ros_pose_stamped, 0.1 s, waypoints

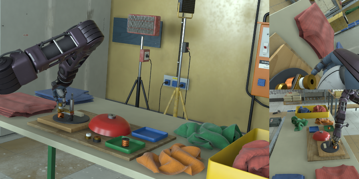R 501 4 104, 26 -7 -96, 23 97 -1, 18, tips 13 19 104, 13 62 106, 5 36 58, -9 34 51, -18 34 45. Base. Camera -644 -1061 505, 84 51 -20, 53 -84 7
pose: {position: {x: 0.5008, y: 0.0039, z: 0.1040}, orientation: {x: 0.112, y: 0.984, z: -0.018, w: 0.134}}
gripper: {position: 0.0178}
thumb: {thumb_x: 0.0135, thumb_y: 0.0185, thumb_z: 0.1042}
index: {index_x: 0.0129, index_y: 0.0616, index_z: 0.1057}
middle: {middle_x: 0.0055, middle_y: 0.0361, middle_z: 0.0577}
ring: {ring_x: -0.0086, ring_y: 0.0343, ring_z: 0.0506}
little: {little_x: -0.0185, little_y: 0.0336, little_z: 0.0454}
base: {forward: 0.0000, left: 0.0000, turn_left: 0.000}

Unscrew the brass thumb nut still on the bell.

pose: {position: {x: 0.5012, y: 0.0033, z: 0.1033}, orientation: {x: 0.395, y: 0.909, z: -0.056, w: 0.120}}
gripper: {position: 0.0188}
thumb: {thumb_x: 0.0125, thumb_y: 0.0176, thumb_z: 0.1042}
index: {index_x: 0.0129, index_y: 0.0608, index_z: 0.1057}
middle: {middle_x: 0.0055, middle_y: 0.0362, middle_z: 0.0608}
ring: {ring_x: -0.0085, ring_y: 0.0341, ring_z: 0.0538}
little: {little_x: -0.0175, little_y: 0.0325, little_z: 0.0487}
base: {forward: 0.0003, left: 0.0000, turn_left: 0.000}
